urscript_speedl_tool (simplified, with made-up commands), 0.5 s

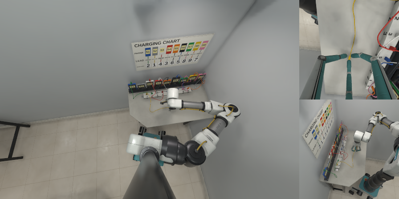R 191 983 314, 13 99 3, 24 -6 97, 15, tips 0 -14 200, 12 7 200, -12 7 200. Base. Camera 1078, 0 93 36, 100 0 0

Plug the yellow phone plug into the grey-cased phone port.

speedl(in_tool([-0.054, 0.044, 0.067, 0.01, -0.04, 0.24]), a=5)
rq_move(233)
set_thumb([0.000, 0.000, 0.000])
set_index([0.000, 0.000, 0.000])
set_middle([0.000, 0.000, 0.000])
set_base([0.000, 0.000, 0.000])
